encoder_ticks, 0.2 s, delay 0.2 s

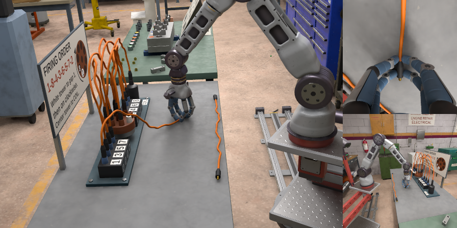R joints 76 29 112 -2 39 16, 425 -492 17, -2 0 -100, -3 -100 0, 4, tips 19 -9 149, 18 11 148, -18 14 146, -18 -14 146. Torso joints 307. Base. Camera 1684 408 773, -72 -54 -43, -57 82 -8
2918,2381,3326,2029,2490,2235,4,19,-9,149,18,11,148,-18,14,146,-18,-14,146,307,0,0,2048

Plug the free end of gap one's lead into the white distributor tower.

2914,2373,3329,2020,2486,2244,0,19,21,130,18,-29,121,-18,-21,125,-18,22,125,307,0,0,2048
